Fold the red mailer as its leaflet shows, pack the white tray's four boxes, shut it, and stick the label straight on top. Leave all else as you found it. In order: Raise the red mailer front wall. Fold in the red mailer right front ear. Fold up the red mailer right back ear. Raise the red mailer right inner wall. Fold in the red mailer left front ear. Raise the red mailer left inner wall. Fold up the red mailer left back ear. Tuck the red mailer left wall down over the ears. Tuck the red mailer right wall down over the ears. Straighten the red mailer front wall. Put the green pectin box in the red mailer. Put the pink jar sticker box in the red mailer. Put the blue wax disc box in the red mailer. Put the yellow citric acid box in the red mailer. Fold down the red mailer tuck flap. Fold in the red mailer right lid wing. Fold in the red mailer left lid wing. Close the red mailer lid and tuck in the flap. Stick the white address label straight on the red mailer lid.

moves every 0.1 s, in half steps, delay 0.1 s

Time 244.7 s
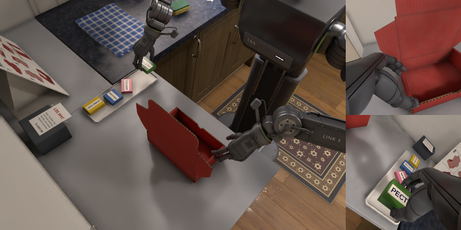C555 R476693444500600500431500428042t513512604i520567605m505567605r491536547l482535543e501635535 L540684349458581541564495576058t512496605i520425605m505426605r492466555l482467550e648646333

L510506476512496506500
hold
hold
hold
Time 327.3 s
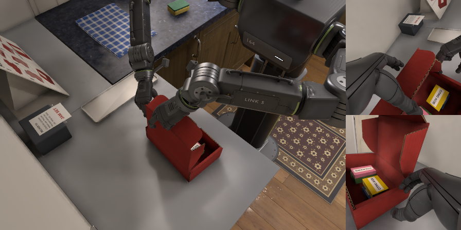C555 R489694387542585469468482407040t513513604i521564605m505566605r492534556l482533550e478632491 L500661359511596525595482527080t513510603i520411604m505410605r492466555l482467550e593616342

Ri499502501
hold
R504508498
hold
Ri498501501
Ri498502501
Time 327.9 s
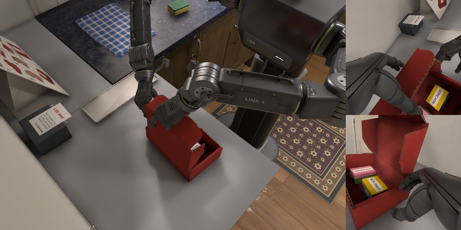C555 R489694387542585468468481407040t513513604i520565605m505566605r492534556l482533550e478633491 L500661359511596525595482527080t513510603i520411604m505410605r492466555l482467550e593616342

hold
L502500494
hold
Ri498503500
L502500496
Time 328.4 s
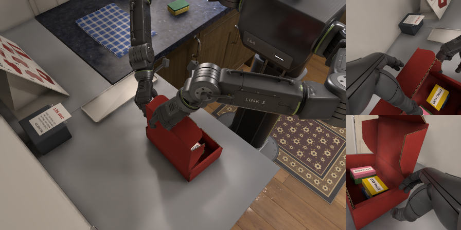C555 R489694387542585468468481407040t513513604i520565605m505566605r492534556l482533550e478633491 L500661359511596525595482527080t513510603i520411604m505410605r492466555l482467550e593616342

hold
hold
Ri498503501
hold
hold
hold
hold
Ri498504500
hold
hold
Ri498504501
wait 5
Ri499505500
hold
hold
Ri499505501
hold
hold
hold
hold
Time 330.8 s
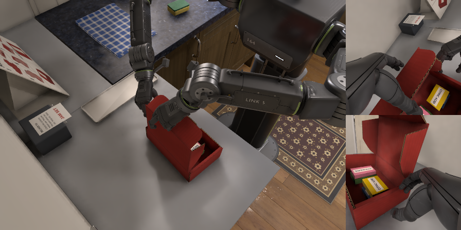C555 R489694387542585468468481407040t513513604i520565605m505566605r492534556l482533550e478633491 L500661359511596525595482527080t513510603i520411604m505410605r492466555l482467550e593616342

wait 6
L514500508
L524500516
Ri498506500 L535502527500500502500
L541504533500500504500
L547510539498500506500
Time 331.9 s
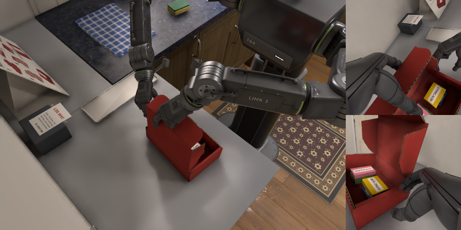C555 R489694387542585468468481407040t513513604i520565605m505566605r492534556l482533550e478633491 L504661362510596525595483527080t513510603i520410604m505410605r492466555l482467550e597615340

Ri498506501 L551516541498500510500t500496501i500504501m500503500e542488485
L549526541496500512500t500493502i500506502m500502500e544490485
Ri499506501 L547536539496500514500t500483503i500511503m500506501r500500499l500500499e536498487
L539544535496500516500t500491502i500508503m500502501r500500498l500500498e534508485
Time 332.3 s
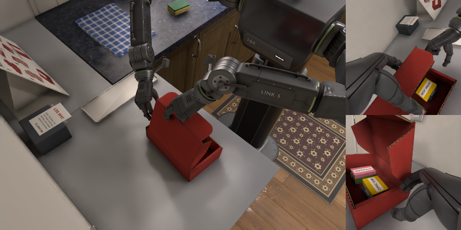C555 R489694387542585468468481407040t513513604i520565605m505566605r492534556l482533550e478633491 L512664368504597522595490528080t513505605i520411604m505413605r492466555l482467550e604613338

L533550529496502520500t500494501i500507502m500502500e528520485
L526554523496502520500r500499499e520526486
L516556514496502520500
L508554506496500520500
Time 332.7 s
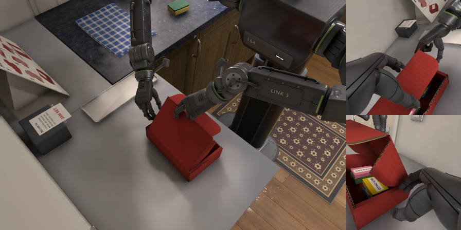C555 R489694387542585468468481407040t513513604i520566605m505566605r492534556l482533550e478633491 L516671373494598520596501528069t513498606i520417606m505416606r492466553l482467548e608616336

L498552498496500520500
L492544492496500518500
L486536486496500514500
L482528480
